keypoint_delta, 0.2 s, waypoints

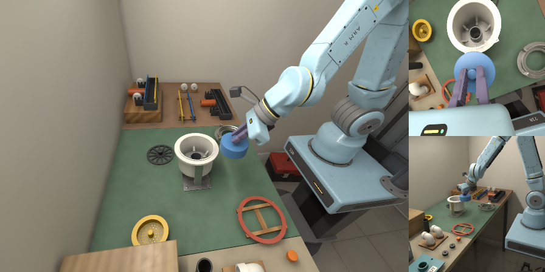R 117 325 391, -56 82 6, 10 0 99, 16. Camera 513, 5 65 76, 100 -8 0

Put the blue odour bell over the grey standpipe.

R461481509499498511498498493
